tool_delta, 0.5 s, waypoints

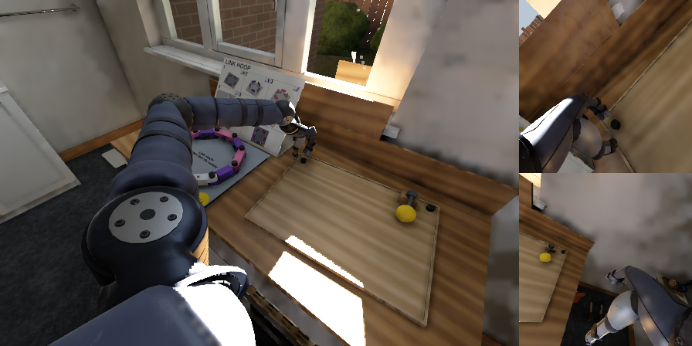R 427 223 90, 0 100 0, 83 0 56, 96, tips 15 -12 123, 21 106 124, 4 106 125, -13 107 122, -28 104 102. L 157 503 641, 0 100 0, -77 0 -64, 42, tips 15 -18 124, 23 -76 125, 7 -76 125, -10 -40 66, -22 -39 60. Head 56 43. Camera 1284, 0 68 73, 100 0 0

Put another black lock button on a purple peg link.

R500500500 L506489508500500500499t500500500i500501500l500500500 E499500
